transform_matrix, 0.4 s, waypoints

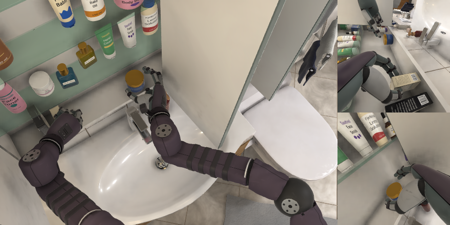R 591 506 87, 36 84 -42, 92 -39 0, 78, tips 15 24 140, 22 117 139, 4 118 141, -9 29 61, -21 30 57. L 434 701 70, 50 56 -66, -75 67 1, 31, tips 15 -19 140, 24 -65 140, 6 -64 141, -9 -32 70, -22 -32 63. Camera 80 287 1097, 40 8 -91, 20 -98 0
right matrix: 0.164 0.920 0.355 0.591 0.386 -0.391 0.836 0.506 0.908 0.000 -0.419 0.087; gripper: 0.078; thumb: 0.015 0.024 0.140; index: 0.022 0.117 0.139; middle: 0.004 0.118 0.141; ring: -0.009 0.029 0.061; little: -0.021 0.030 0.057
left matrix: -0.446 -0.745 0.496 0.434 -0.490 0.667 0.562 0.701 -0.750 0.008 -0.662 0.070; gripper: 0.031; thumb: 0.015 -0.019 0.140; index: 0.024 -0.065 0.140; middle: 0.006 -0.064 0.141; ring: -0.009 -0.032 0.070; little: -0.022 -0.032 0.063

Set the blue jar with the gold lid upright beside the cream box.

right matrix: 0.144 0.920 0.363 0.612 0.337 -0.391 0.857 0.516 0.930 -0.001 -0.367 0.045; gripper: 0.079; thumb: 0.015 0.023 0.140; middle: 0.004 0.117 0.141
left matrix: -0.445 -0.745 0.496 0.434 -0.489 0.667 0.563 0.701 -0.750 0.008 -0.661 0.070; gripper: 0.028; thumb: 0.015 -0.018 0.140; index: 0.024 -0.058 0.141; middle: 0.006 -0.062 0.140
